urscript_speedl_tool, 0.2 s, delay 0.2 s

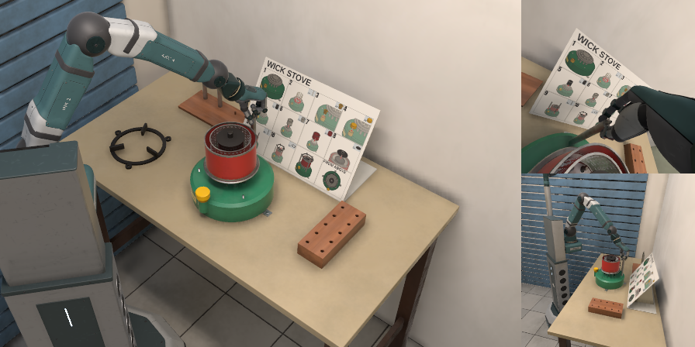R -22 1196 1448, 3 100 1, 88 -4 47, 0, tips 7 37 125, 23 56 126, 6 44 69. Base. Camera 1427, 0 70 71, 100 0 0

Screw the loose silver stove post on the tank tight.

speedl(in_tool([0.000, 0.000, 0.000, 0.00, 0.00, 0.00]), a=5)
rq_move(254)
set_thumb([-0.001, 0.004, -0.005])
set_index([0.000, 0.000, 0.000])
set_middle([0.000, 0.000, 0.000])
set_base([0.000, 0.000, 0.00])
